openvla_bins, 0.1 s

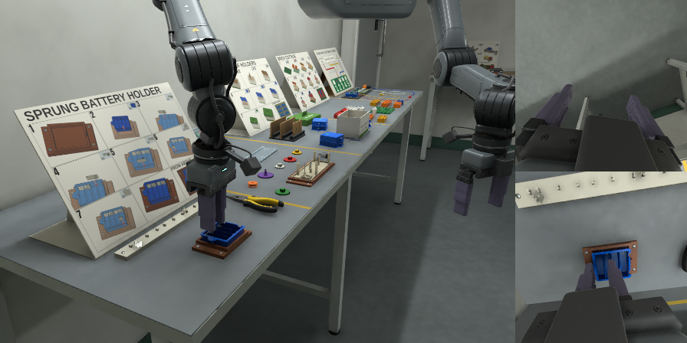R -85 92 758, -3 93 37, 43 -33 84, 25. L 475 70 858, 1 94 34, -92 14 -37, 94. Base. Camera 400, -1 -94 -34

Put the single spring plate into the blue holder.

107 130 126 136 113 133 67 128 128 128 128 128 128 255 128 128 128
